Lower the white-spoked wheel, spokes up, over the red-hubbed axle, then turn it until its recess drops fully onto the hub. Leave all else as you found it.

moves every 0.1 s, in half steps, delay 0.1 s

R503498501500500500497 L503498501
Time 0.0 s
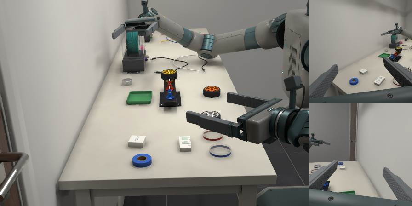C521 R469580636473507404404510528128e556618727 L523588465434507575574496567128e616647444

R509498492502502499500
R523500476506502498495
R541502453512504497500
R560506431517506494497
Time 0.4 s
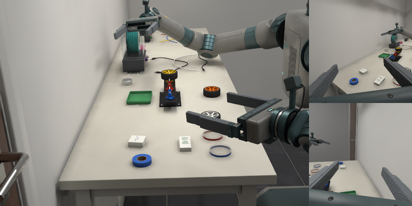C521 R471581634472509404405510529120e556617728 L523588465434507575575496567128e616647444

R574510415521508492500 L501498502
R583512407521508492496
R586516405521508492500
R589518405521508492496
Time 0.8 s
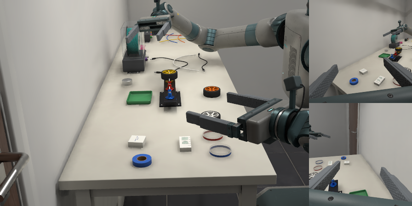C521 R483583619468522408407510534113e558611731 L523588465434507575574496567128e616647444

R589520405521508492500
R589522405521508492496
R589524405521508492500
R589526405521508492496
